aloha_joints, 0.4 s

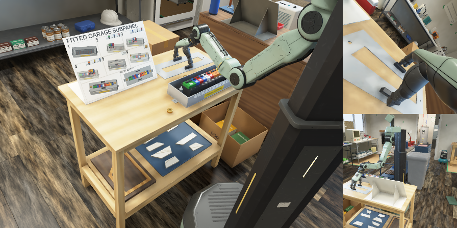R joints -26 28 80 -5 -69 -12, 704 289 32, 12 -17 -98, 83 56 0, 115, tips 19 -13 147, 30 123 150, 8 126 150, -13 48 80. Torso joints 618. Base. Camera -681 572 797, 75 -14 -64, -9 -99 10
[-0.451, 0.491, 1.391, -0.086, -1.210, -0.210, 1.00, 0.019, -0.013, 0.147, 0.030, 0.123, 0.150, 0.008, 0.126, 0.150, -0.013, 0.048, 0.080, 0.618, 0.000, 0.000, 0.000]

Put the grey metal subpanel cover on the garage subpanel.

[-0.450, 0.484, 1.383, -0.086, -1.193, -0.209, 1.00, 0.020, -0.013, 0.147, 0.030, 0.126, 0.149, 0.008, 0.126, 0.150, -0.013, 0.048, 0.079, 0.618, 0.000, 0.000, 0.000]
